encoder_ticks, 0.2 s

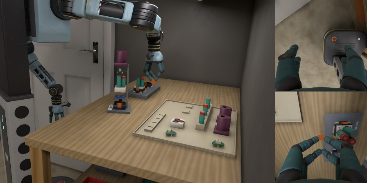R joints 79 56 -94 99 77 -80 -73, 485 -283 958, 4 -9 -100, -46 88 -9, 11, tips 19 -13 130, 19 15 130, -19 7 128, -19 -6 128. L joints -9 38 -56 78 -161 43 -41, 182 249 588, 0 0 -100, 0 -100 0, 112, tips 19 66 131, 19 -66 131, -19 -66 131, -19 66 131. Torso joints 791. Base. Camera -372 -1151 1224, 63 73 -27, 77 -64 5
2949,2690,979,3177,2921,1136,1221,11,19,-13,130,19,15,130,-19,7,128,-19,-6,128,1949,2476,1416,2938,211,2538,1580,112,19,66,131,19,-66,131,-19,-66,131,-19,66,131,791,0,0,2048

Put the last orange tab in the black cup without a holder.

2950,2503,993,3027,2913,1117,1251,0,19,-5,127,19,3,125,-19,3,125,-19,-3,126,1949,2476,1416,2938,211,2537,1580,112,19,66,131,19,-66,131,-19,-66,131,-19,66,131,791,0,0,2048
